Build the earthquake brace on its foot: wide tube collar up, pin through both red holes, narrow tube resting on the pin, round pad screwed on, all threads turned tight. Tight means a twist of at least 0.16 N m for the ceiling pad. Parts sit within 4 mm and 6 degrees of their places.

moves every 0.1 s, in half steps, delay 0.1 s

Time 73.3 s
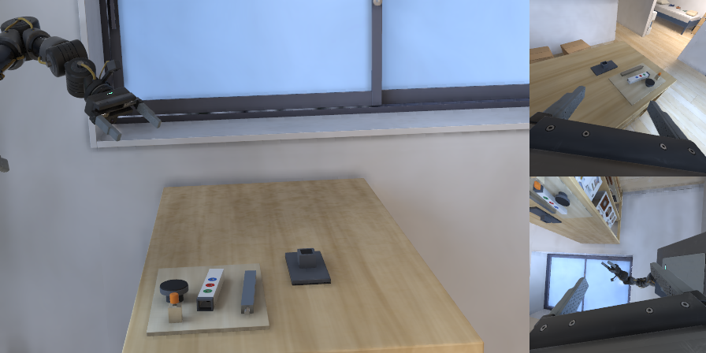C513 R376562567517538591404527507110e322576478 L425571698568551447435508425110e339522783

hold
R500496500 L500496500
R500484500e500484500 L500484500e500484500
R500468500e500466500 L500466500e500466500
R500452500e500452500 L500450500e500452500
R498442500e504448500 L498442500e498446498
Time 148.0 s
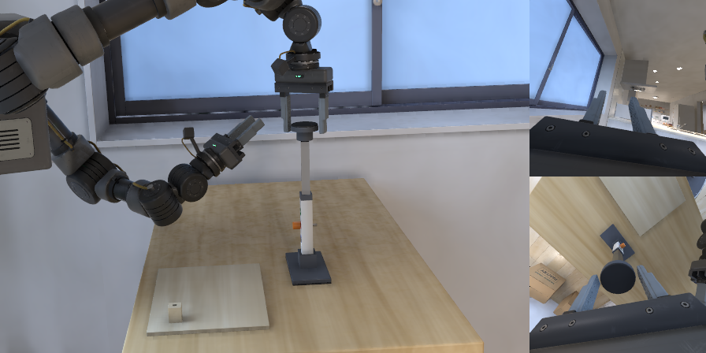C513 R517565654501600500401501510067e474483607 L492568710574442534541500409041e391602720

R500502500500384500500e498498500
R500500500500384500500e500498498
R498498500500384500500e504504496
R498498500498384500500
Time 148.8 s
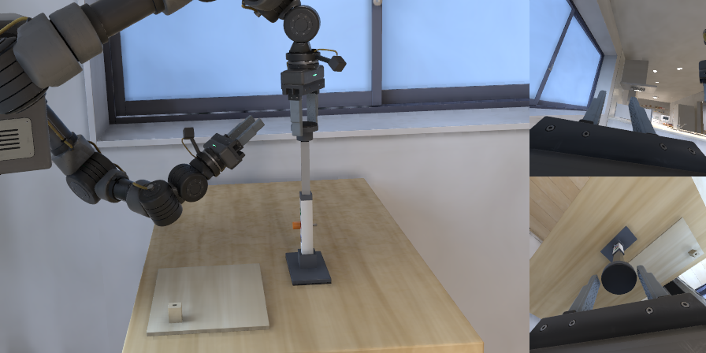C513 R517566654501600500463500407067e472481608 L492568710574442534541500409041e391603720

hold
R500498500500500500486
hold
hold
hold
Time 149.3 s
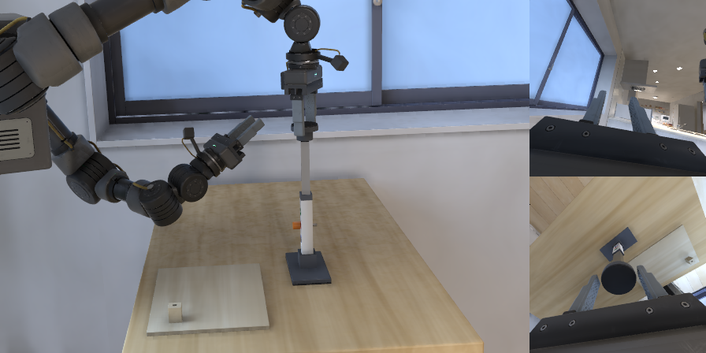C513 R517565654501600500464500407055e472480608 L492568710574442534541500409041e391603720

hold
hold
R500500500500502500497
hold
hold
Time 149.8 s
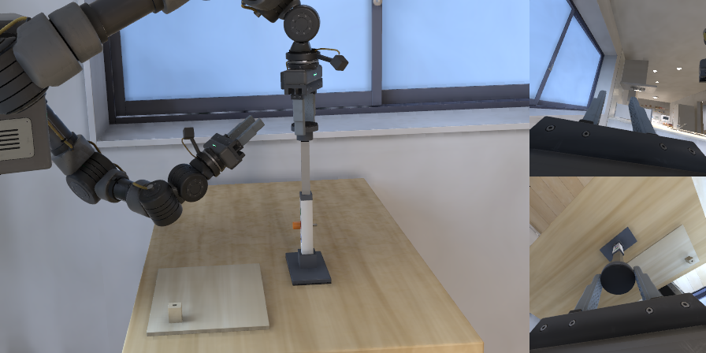C513 R517565654501600500463500407055e472480608 L492568710574442534541500409041e391603720

R500500500500530500500
R500500500502564500500
R500500500502592500500
R500502500502606500500
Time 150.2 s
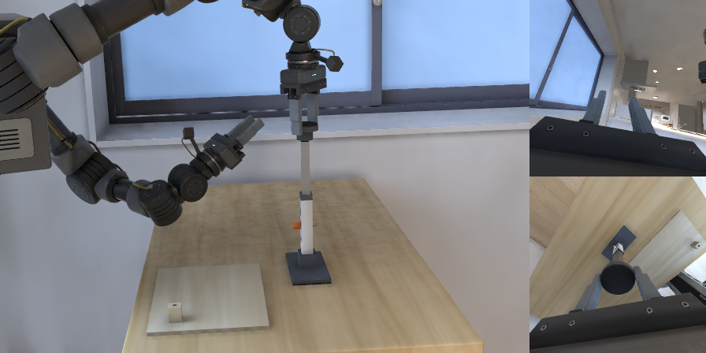C513 R517565654501600500426501432055e473482607 L492568710574442534541500409041e391603720

R500502500500614500500
R500502500500618500500
R500502500500618500500e508516497
R500502500502618498500e504504498
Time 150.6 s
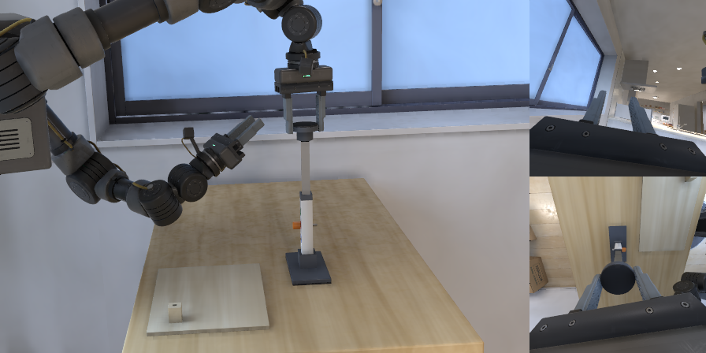C513 R517565654500600500400500495055e475487607 L492568710574442534541500409041e391603720

R500502500500616498500e498498498
R500500500500616498500e498500500
R502500500500616500500e500502500
R502502500502618500500e502500500
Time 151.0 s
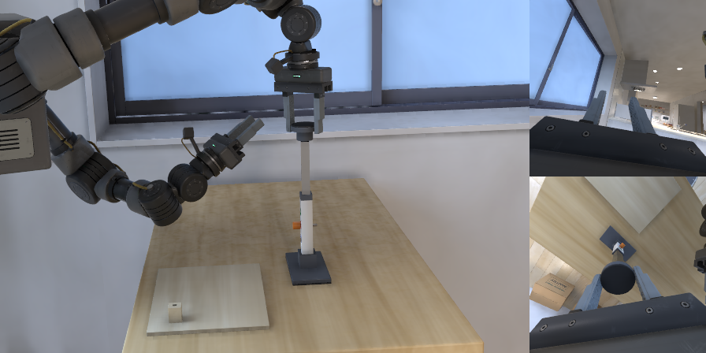C513 R517566654500600499434501575055e475487608 L492568710574442534541500409041e391603720

R502502500502618498500e500498500
R500500500500618498500e498500500
R500500500500616500500e500502502
R500502500500616500500e500500500
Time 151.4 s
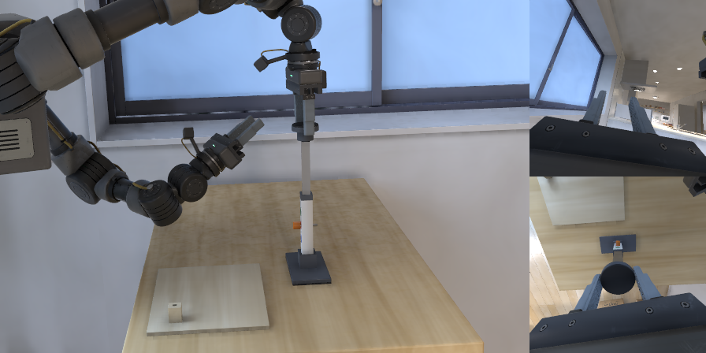C513 R517566654500600499508501600055e475487608 L492568710574442534541500409041e391603720

R500502500500616500500e498498500
R498500500500616500500e498500500
R500500500502616500500e502502500
R500502500502618500500e504502498
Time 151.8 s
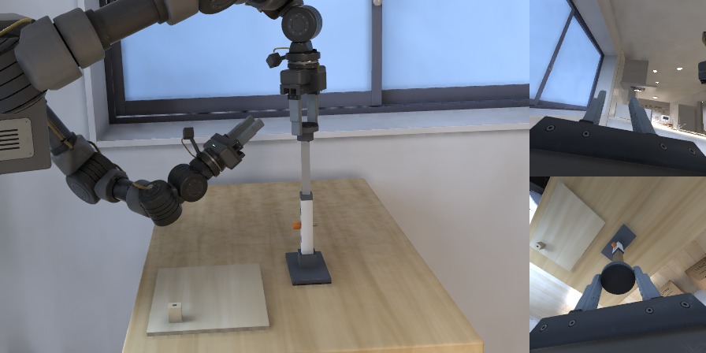C513 R517566654500600499569500572055e475487608 L492568710574442534541500409041e391603720

R500502500502618500500e502498498
R500502502500618498500e500502498
R500500502500616498500e500502498
R502500500502616498500e502500496
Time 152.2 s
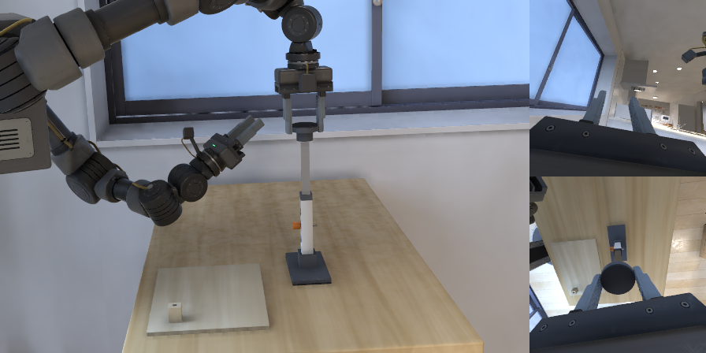C513 R516566654500600499600500500055e475487608 L492568710574442534541500409041e391603720

R502500500502616498500e501498494
R502500500502616498500e502500496
R500502500502618500500e502498498
R500502500502616500500
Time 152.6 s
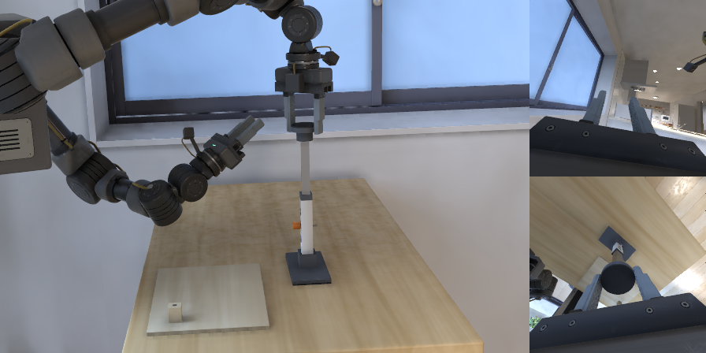C513 R517566654500600500570500428055e475487607 L492568710574442534541500409041e391603721

R500502500500604500500e502504498
R500502500500586500512
R500500500500552500500
hold
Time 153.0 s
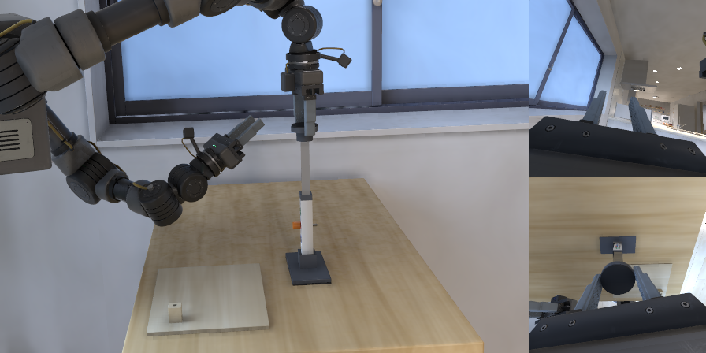C513 R517566654500600500517500402067e476488607 L492568710574442534541500409041e391603721

R500500500500504500500
R500500500500496500500
R500500500500468500500
R500500502500438500500
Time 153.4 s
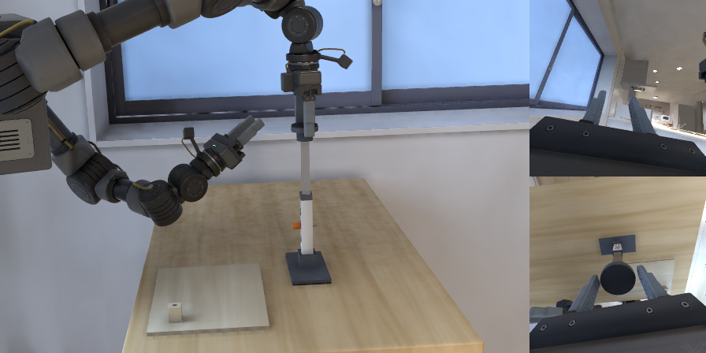C513 R517566654500600500524500403067e476488607 L492568710574442534541500409041e391603721

R498498502500408500500
R498498500500394500500e488474503
R500500498500384500500
R500500498500384500500e494488503
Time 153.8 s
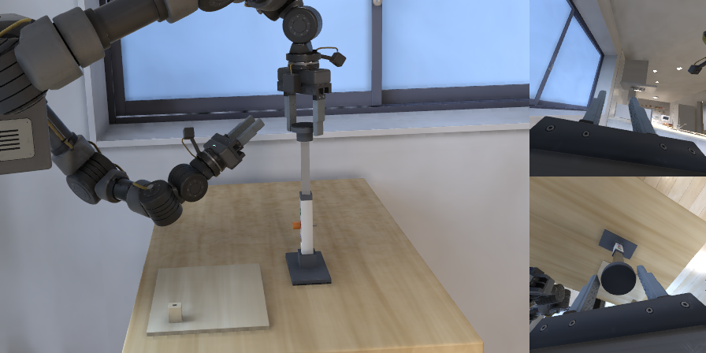C513 R517566654500600500580500440067e474484608 L492568710574442534541500409041e391603720

R500500500500384500500e500500502
R500500500500384500500e500502502
R500500500498384498500e500500502
R498500500498384498500e500502502
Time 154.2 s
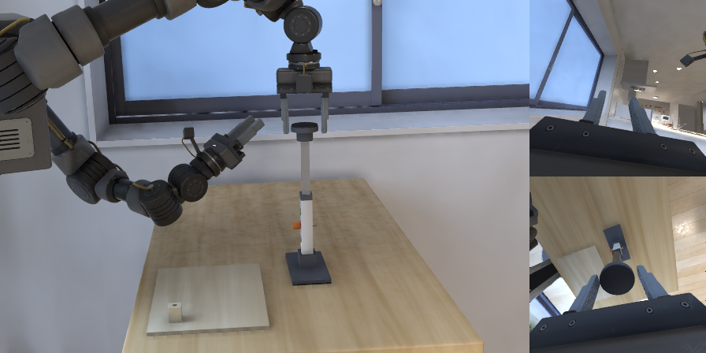C513 R517566654500600499597500525067e474484608 L492568710574442534541500409041e391603720

R498498500500382500500
R500500500500382500500e500500500
R502498500500384500500e500500500
R500500500498384500500e502506502
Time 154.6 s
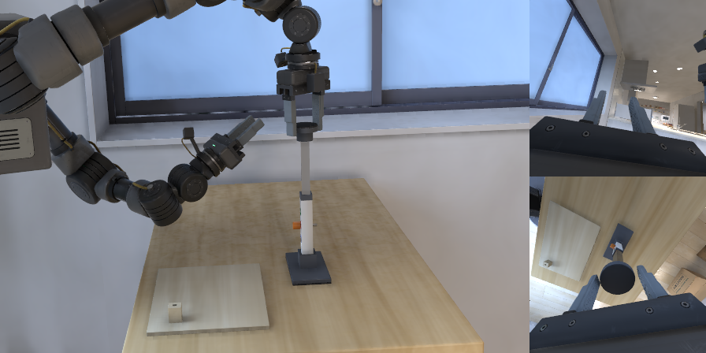C513 R517566654500600500550500586067e474484608 L492568710574442534541500409041e391603720

R500500498498382500500
R498500500500382500500e500498500
R500498500500384500500e500500498
R500500500500384500500e502502498
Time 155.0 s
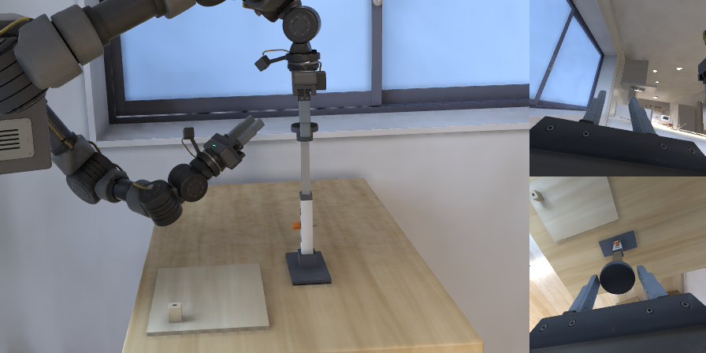C513 R517566654501600500473501596067e474483608 L492568710574442534541500409041e391603720

R500500500498384500500e502504500
R500500500498384500500e502502500
R500500500500384500500e502500498
R500500500500384500500e500498498
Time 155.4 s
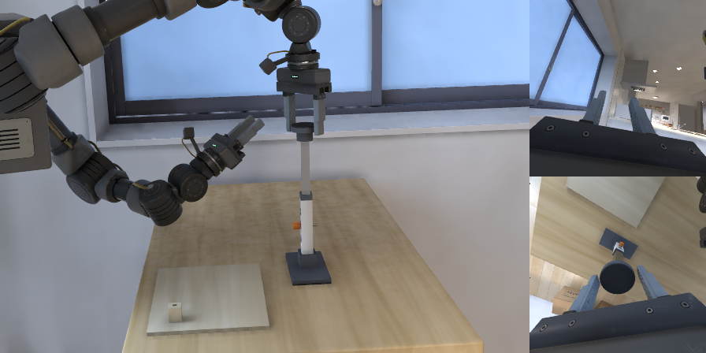C513 R517566654501600499418501557067e474483608 L492568710574442534541500409041e391602720

R500500500500382500500e500500498
R500498500498382500500e500500500
R500500500498384500500
R500500500500384500500e500498500
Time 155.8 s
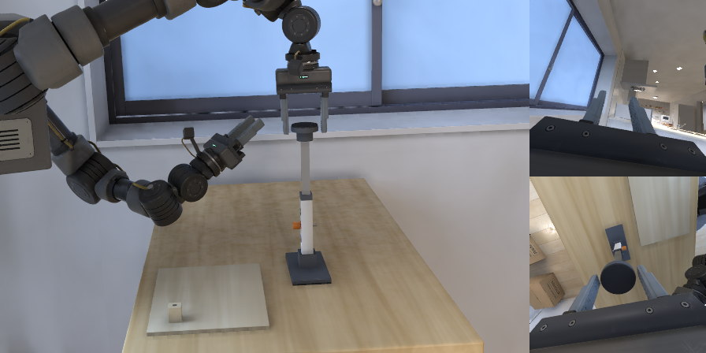C513 R517566654501600499405501470067e474483608 L492568710574442534541500409041e391602720

R498500500500384500500e502502498
R500498500500386500500
R500498500498398500500
R500500500498416500500
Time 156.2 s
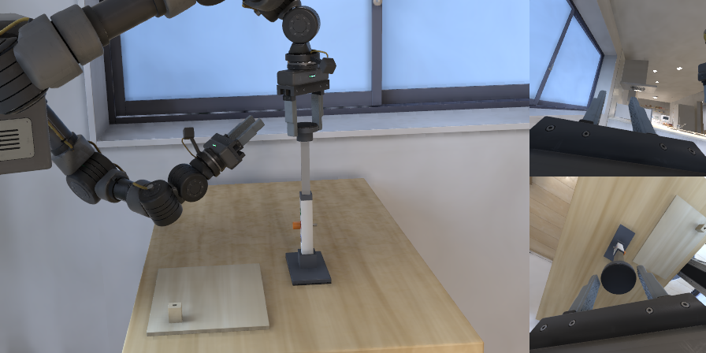C513 R517566654501600500443501418067e473482608 L492568710574442534541500409041e391603720

R498500500500448500500
R500500500500478500500
hold
R500500500500500502485
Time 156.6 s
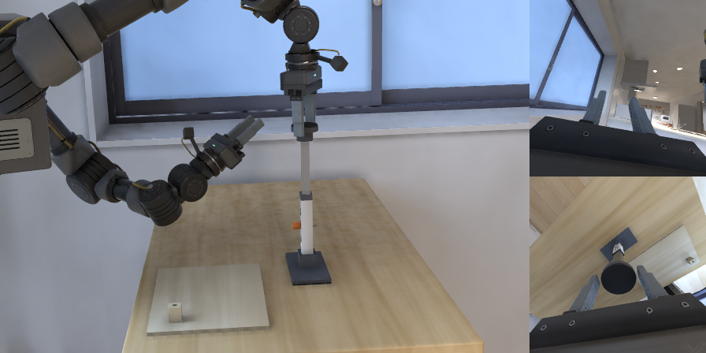C513 R517566654501600500464500407067e472480608 L492568710574442534541500409041e391603720

hold
hold
hold
hold
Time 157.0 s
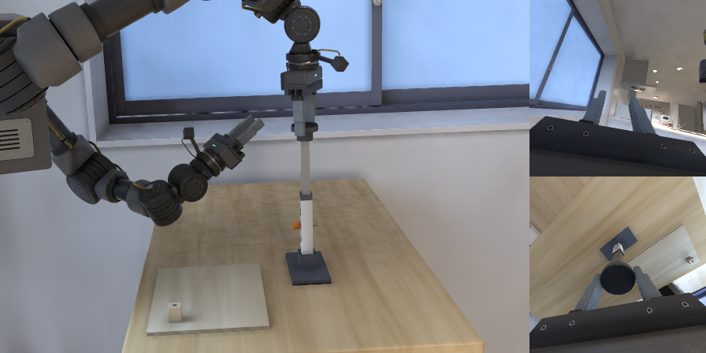C513 R517566654500600500464500407055e472480608 L492568710574442534541500409041e391603720

hold
hold
hold
R500500498500532500490
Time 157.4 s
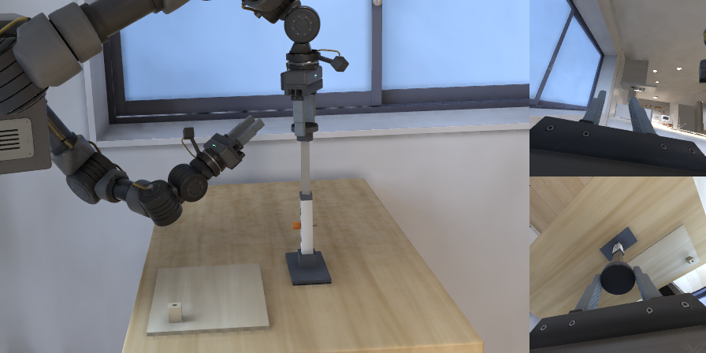C513 R517566654500600500464500407055e472480608 L492568710574442534541500409041e391603720

R500500498500564500500
R500502500500594500500
R500502500500606500500
R498502500500614500500
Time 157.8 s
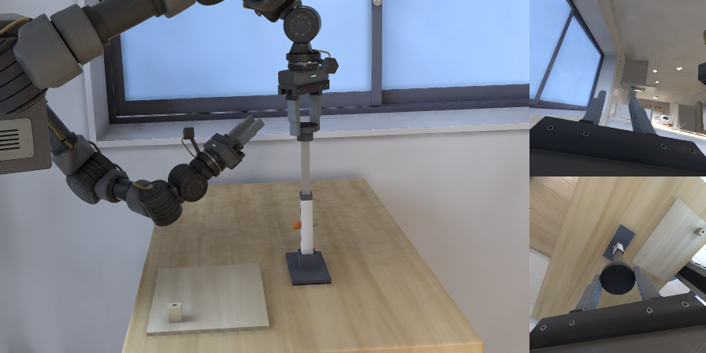C513 R517566654500600500420500440054e474484608 L492568710574442534541500409041e391603720

R500502500500616500500
R500502500500618500500
R500504500500618500500e504510500
R500504500500616500500e500500500
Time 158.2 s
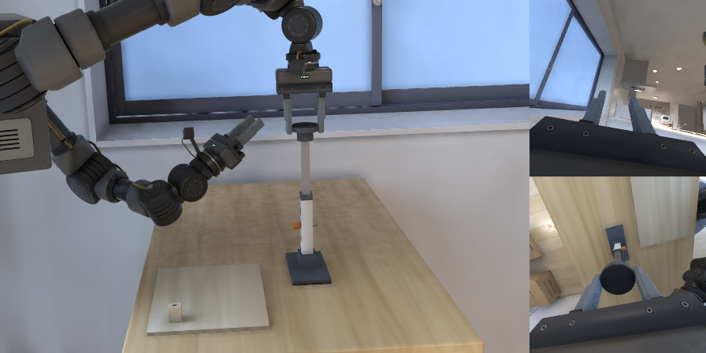C513 R517566654500600500403500525054e476488607 L492568710574442534541500409041e391603720

R500504500500616500500e498498500
R500504500502616500500e502502498
R500504500502616500500e502500498
R500504500502616500500e502498498
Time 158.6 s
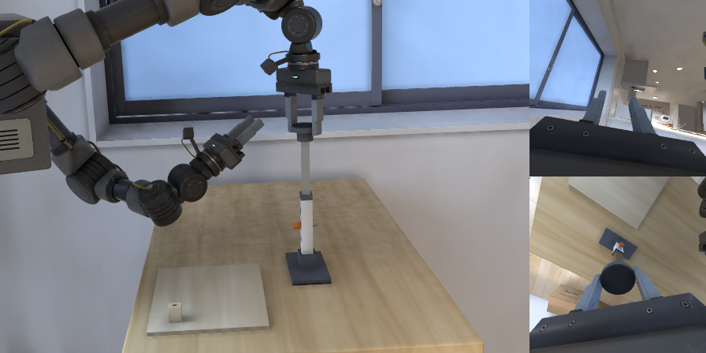C513 R517566654500600500450500587054e475487607 L492568710574442534541500409041e391603721

R500506502500616502500e500502500
R500506502500616502500e502506500
R500506502502616500500e504504498
R500506502502618500500e503502494
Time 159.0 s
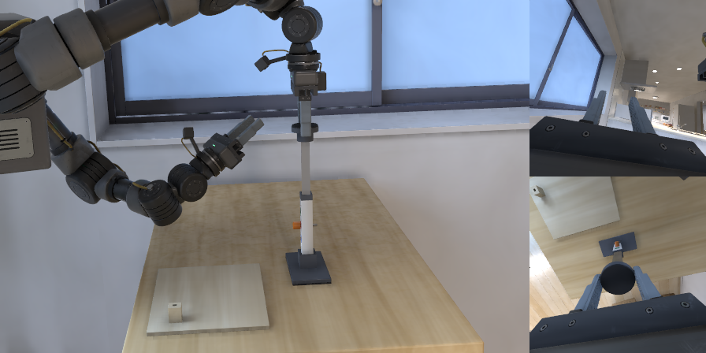C513 R516566654500600500517500599054e476487607 L492568710574442534541500409041e391603720

R502506500502616500500
R502508502502616500500e504504496
R502508502502616500500e501500494
R502508502502616500500e502500496
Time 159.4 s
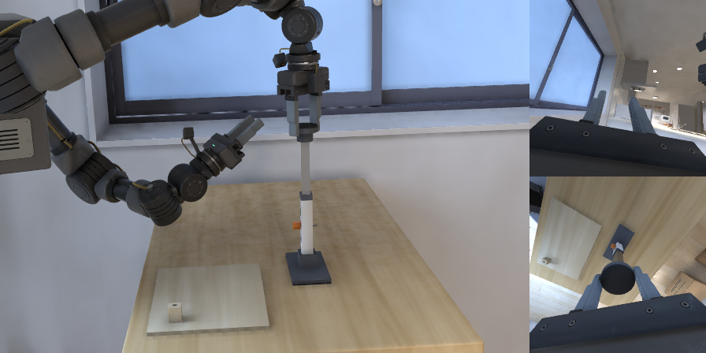C513 R516566654500600500582500557054e476487607 L492568710574442534541500409041e391603720

R502508502502614500500e505504493
R502508502502602500500e503502494
R502508500502590500500e503500494
R502508500500568498500
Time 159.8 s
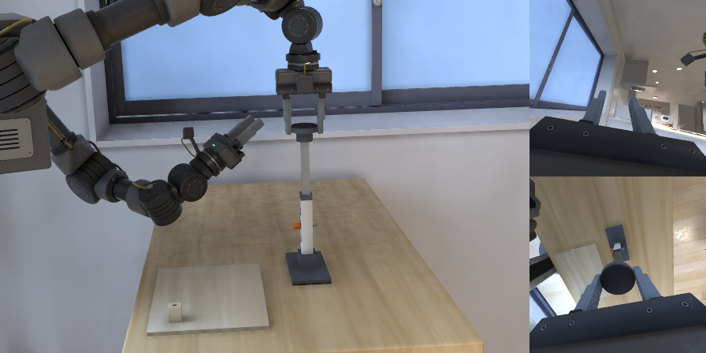C513 R516566654500600501599500489054e476487607 L492568710574442534541500409041e391603720

R502508500500552498500
R502508500500542500500e502502500
R504508500500540500500e500500498
R502508500500540498500e502502500
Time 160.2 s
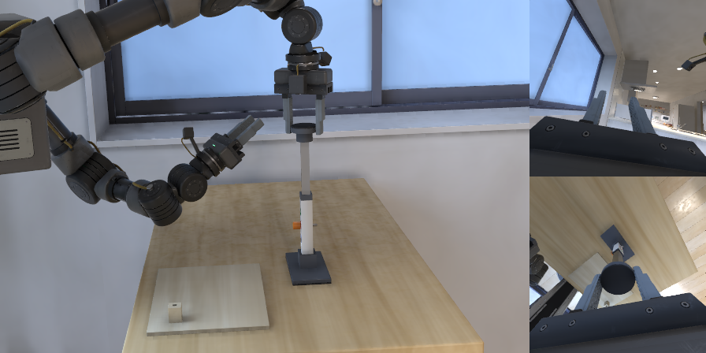C513 R516566654500600501589501454054e476487606 L492568710574442534541500409041e391603721

R502508500500540498500e504504500
R502508500500540498500
R502508500500540500500e502502502
R502508500500540500500e500502502
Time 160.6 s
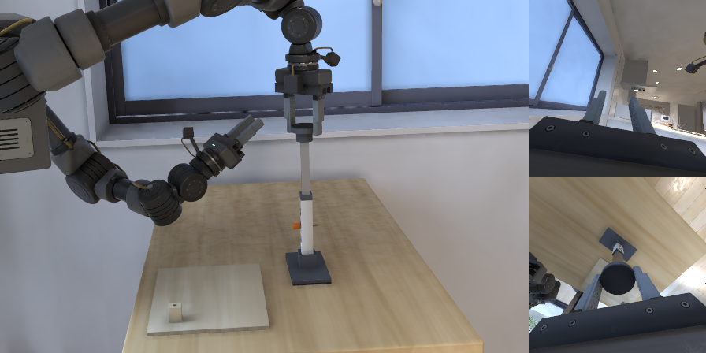C513 R517566654500600501573501432054e476488606 L492568710574442534541500409041e391602720

R502508500498538500500e498500502
R502508500498530498500e500502502
R502508500498520498500e500502502
R502508500498514500500e498502502
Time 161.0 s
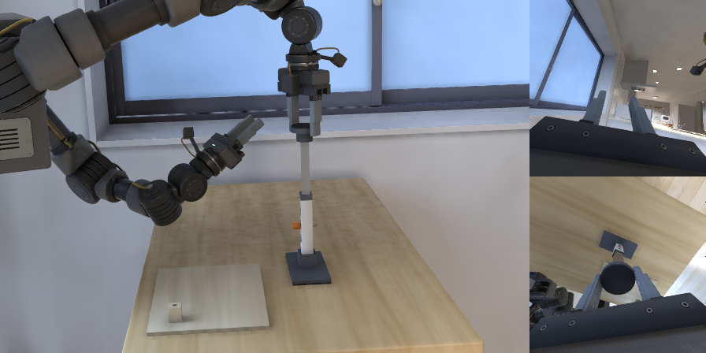C513 R517566654500600501560501420054e476488606 L492568710574442534541500409041e391602720

R502500500500498500500
hold
hold
hold
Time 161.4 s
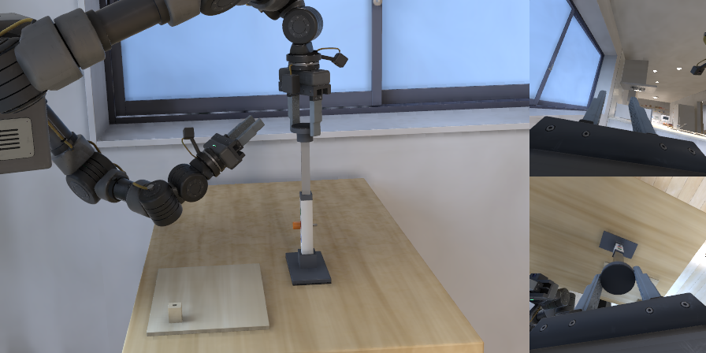C513 R517566654500600501560501420054e476487606 L492568710574442534541500409041e391602720

hold
hold
R500502500500492500500
R500502500500488500500
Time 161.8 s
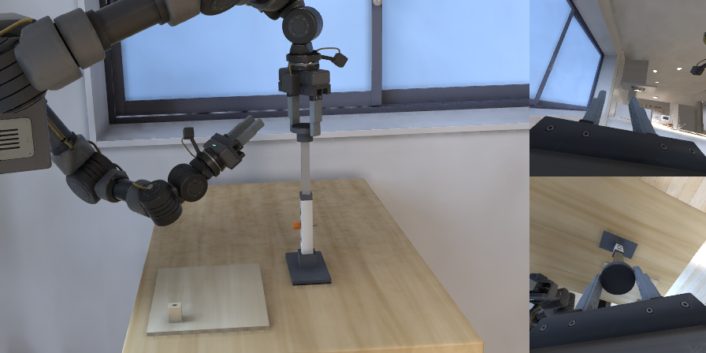C513 R517566654500600501562501421054e476487606 L492568710574442534541500409041e391602720

R500502500500490500500
R500502500500496500518
hold
hold
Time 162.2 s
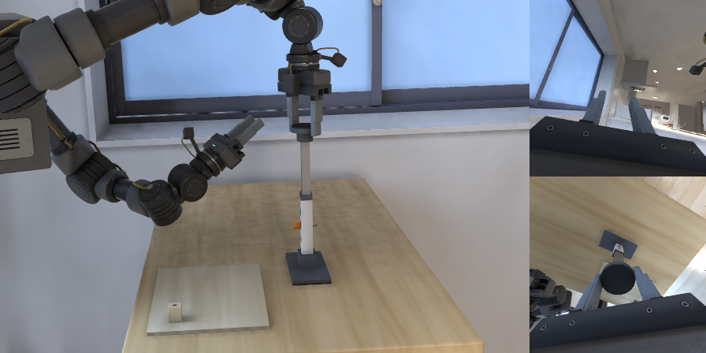C513 R517566654500600501565501424070e476487606 L492568710574442534541500409041e391602720

hold
R500496500
R498482500
R498466500
